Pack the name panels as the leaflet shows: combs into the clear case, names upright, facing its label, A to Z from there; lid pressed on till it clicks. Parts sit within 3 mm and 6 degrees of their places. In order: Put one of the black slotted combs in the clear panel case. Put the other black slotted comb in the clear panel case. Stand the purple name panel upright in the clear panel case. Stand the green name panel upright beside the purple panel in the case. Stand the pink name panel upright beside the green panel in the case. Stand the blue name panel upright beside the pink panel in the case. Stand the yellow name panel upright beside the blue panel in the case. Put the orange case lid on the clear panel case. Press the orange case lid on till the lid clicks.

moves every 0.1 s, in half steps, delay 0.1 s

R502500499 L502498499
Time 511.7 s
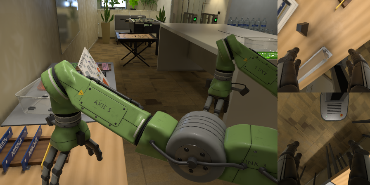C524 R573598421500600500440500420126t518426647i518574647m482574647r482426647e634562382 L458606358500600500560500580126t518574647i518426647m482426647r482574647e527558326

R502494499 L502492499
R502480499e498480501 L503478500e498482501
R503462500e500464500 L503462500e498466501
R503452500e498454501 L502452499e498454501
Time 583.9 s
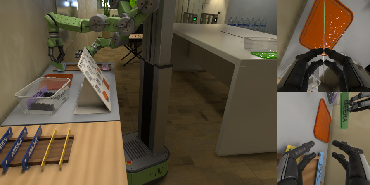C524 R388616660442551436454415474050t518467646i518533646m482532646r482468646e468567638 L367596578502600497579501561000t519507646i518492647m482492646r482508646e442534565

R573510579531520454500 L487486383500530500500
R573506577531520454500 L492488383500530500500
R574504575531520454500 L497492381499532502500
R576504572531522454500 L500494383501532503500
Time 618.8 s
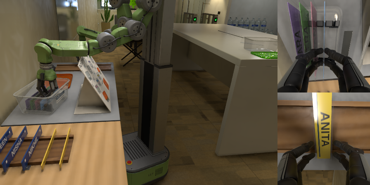C524 R383627693499600500402499482051t518467646i518533647m482533646r482467646e449564652 L379622507491600501599509490000t519508647i518492646m482492647r482508647e457554533

R503508499 Lt500501500i500499500m500499500r500501500
R503510499 Lt500501500i500499500m500499500r500501500
R501510498498500499500 Lt500502500i500498500m500498500r500502500
R501510498 Lt500503500i500498500m500498500r500502500
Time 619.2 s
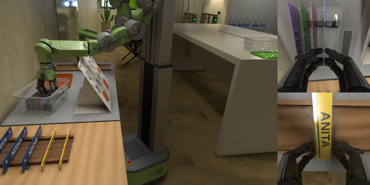C524 R383629693500600500402500482051t518467646i518533647m482533646r482467646e449565653 L379622507491600501599509490004t519510647i518490647m482490647r482510647e457554533

R503510499500500500500 Lt500505500i500495500m500495500r500505500
R503512499 Li500495500m500494500r500504500
R503510499
R503510499 L502498501m500495500
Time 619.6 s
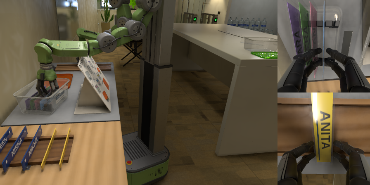C524 R383632693500600500402500482051t518467646i518533647m482533646r482467646e449565653 L379622507491600501599509490012t519514647i518487646m482487647r482514647e457554533

R503510499 Li500497500
R503514499
R502500501
Li500499500
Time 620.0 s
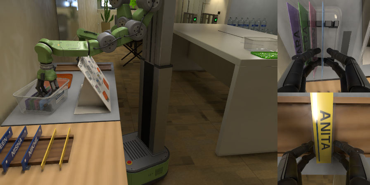C524 R383633693500600500402500482051t518467646i518533647m482533646r482467645e448566653 L380622507491600501599509490015t519515647i518484646m482484646r482515647e457554534

R502500501t500499501r500499501 Li500500501
Rr500500501
hold
Li500501500m500499501
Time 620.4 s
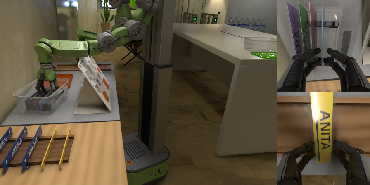C524 R383632693500600500402500482051t518466647i518534647m482533646r482466647e449565653 L379622507491600501599509490014t519515647i518484647m482484646r482515647e457554534

Rt500502500i500499500m500499500r500501500
R503502499t500506500i500495500m500495500r500505500 Lm500500501
hold
Rt500506499i500495500m500495500r500505500
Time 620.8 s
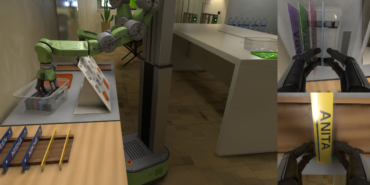C524 R383632693500600500402500482047t518469647i518532647m482531646r482467647e449565653 L379622507491600501599509490014t519515647i518485647m482484647r482515647e457554534

R503504499t500506499i500495500m500499500r500505500 Lm500501500
Rt500502500i500499500r500501500
Rt500508498i500489498m500490498r500511498
Rt500514496i500480495m500481495r500520495
Rt500518494i500474492m500475492r500526492
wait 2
R503496499
R503486499
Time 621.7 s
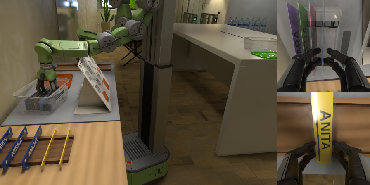C524 R383632693500600500402500482042t518472647i518530647m482530647r482469647e449565653 L379622507491600501599509490014t519515647i518485647m482485647r482515647e457554534

R502484501
R502488501
hold
hold
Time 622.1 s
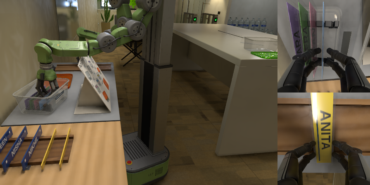C524 R383630693500600500402500482042t518472647i518530647m482530647r482469647e449565653 L379622507491600501599509490013t519515647i518485647m482486647r482515647e457554534

R500488489494496508500 L503484499501500498500
R498480480488492517500 L501468498500500496500
R498474469481488529500 L498438499499500491500
R500470461476486535500 L499420506498498488500t500502500i500498500m500498500r500502500
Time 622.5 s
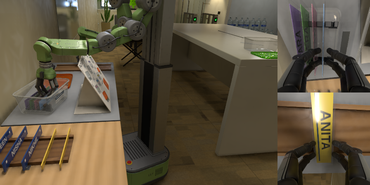C524 R382628690492600494403491479042t518472647i518530647m482530647r482469647e453565651 L379618507493600501599507490013t519515647i518485647m482486647r482515647e455551533

R499472452474484541500 L496420529498490488500
R500474450474484541500 L494438560498480490500i500498500
R501480448473484543500 L490458589498474495500
R501482446473484543500 L487474606497474497500
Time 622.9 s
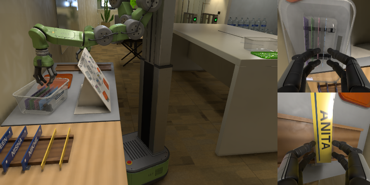C524 R381622680467591475412461473042t518472647i518530647m482530647r482469647e462566646 L378603515500600499600500499017t519517647i518484647m482484647r482516647e452544538

R502484444473484543500 L489484613499476497500
R503484442475486544500 L491484612499478497500
R505484439475488544500 L496486611498478499500
R508484436475488544500 L500484611500478500500
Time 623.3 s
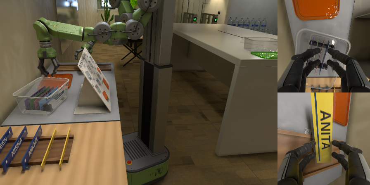C524 R381619668446571455432432474042t518472647i518530647m482530647r482469647e468568639 L375600538502600498599499516017t519517647i518483647m482484647r482517647e450541549

R508484436476488546500e513508484 L505482611502480501500e501494548
R509484434478490547500e521512472 L507480610502480501500
R511484433478492547500 L511480611502480501500
R512482431478492547500 L515480611501480503500
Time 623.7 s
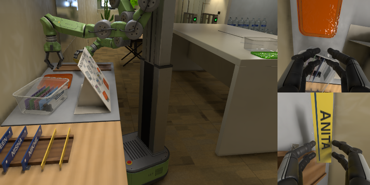C524 R381615654432543441459410483042t518472647i518530647m482530647r482469647e473570633 L375596561502600498595499531017t519517647i518483647m482484647r482517647e451539559

R512482431479492548500 L521478609501480503500
R514482432480492546500 L525480609502480501500
R514484443483494539500 L528480608502480501500
R511488459488496528500 L532482607502478501500
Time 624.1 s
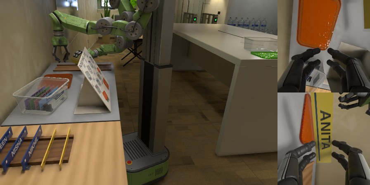C524 R383610640426511433490401495042t518472647i518530647m482530647r482469647e477572629 L378592584500600498590501544017t519517647i518483647m482484647r482517647e453536569

R508494477494498515500 L537486605502478501500
L543494603502478501500
R503498497497500501500 L548504601502476501500
R503498499 L549514593504476502500
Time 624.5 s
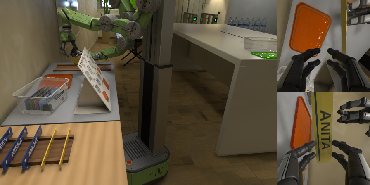C524 R384609636426501432500400499042t518472647i518530647m482530647r482469647e478573629 L385590606500600498582501558017t519517647i518483647m482484647r482517647e457533579

L544518575504482500500
L534518552503488499500
L519510528
L508504508500496500500
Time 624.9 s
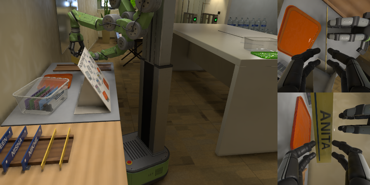C524 R384609636426500432500400500042t518472647i518530647m482530647r482469647e478573629 L393594621500600500574500567017t519517647i518483647m482484647r482517647e461534583

hold
hold
L503514499502502501500t500499500i500501500r500499500
Re500498500 L503528499e498522499
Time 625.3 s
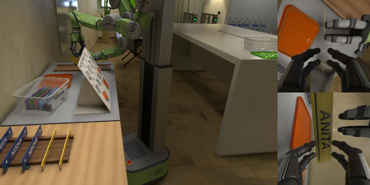C524 R384609636426501432499400500042t518472647i518530647m482530647r482469647e478573629 L393594621500600500573500568017t519517647i518483647m482484647r482517647e461535583

Re499496502 L503532499e498524499
L500524500
L503514499
hold
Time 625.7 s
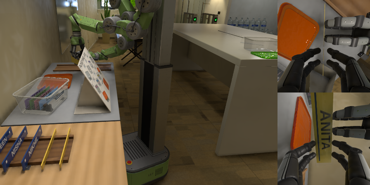C524 R384609636426500432499400500042t518472647i518530647m482530647r482469647e478572629 L393601621500600500574500568016t519516647i518484647m482484647r482516647e461538583

L503498499
Lt500497500i500503500m500504500r500496500
Lt500494500i500506500m500506500r500494500
Lm500506500r500494500
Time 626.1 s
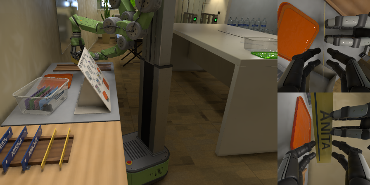C524 R384609636426500432499400500042t518472647i518530647m482530647r482469647e478572629 L393601621500600500574500568013t519514647i518485647m482485647r482514647e461538583

Lt500494500i500506500m500506500r500494500
Lt500494500i500506500m500506500r500494500
Lt500497500i500506500m500506500r500494500
Lt500496498i500507497m500507497r500493497
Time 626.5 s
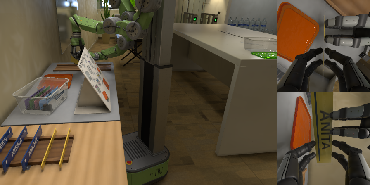C524 R384609636426501432499400500042t518472647i518530647m482530647r482469647e478572629 L393601621500600500574500568002t519508648i518491648m482491648r482509648e461538583

Lt500492495i500513493m500513493r500487493
Lt500488493i500518490m500518490r500482490
Li500517491m500517491
Lr500483491
Li500516492
hold
Ri500475492r500525492
Rt500512496i500482495m500482495r500518495
Rt500501498i500495498m500495498r500506498
Rt500494500i500504500m500504500r500497500
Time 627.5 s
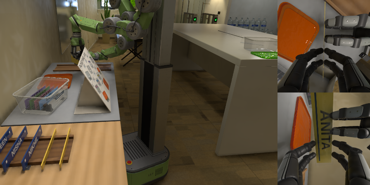C524 R384609636426500432499400500043t518472646i518530647m482530647r482469647e478572629 L393601621500600500574500568000t519508646i518492647m482492647r482508647e461538583

Rt500492500i500506500m500506500r500495500
Ri500507500m500507500r500495500
Rt500497500i500503500m500503500r500497500
hold
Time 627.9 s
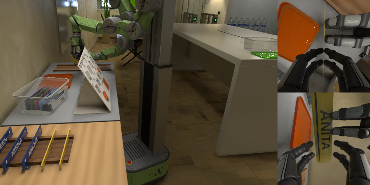C524 R384609636426500432499400500056t518464646i518536647m482536646r482464647e478572629 L393601621500600500574500568000t519508646i518492647m482492647r482508647e461538583

R506498501
R516498509
R523500523t500503500i500497500m500497500r500503500 L502496496
R519510543501494494500t500505500i500495500m500495500r500505500 L496488479497502501500
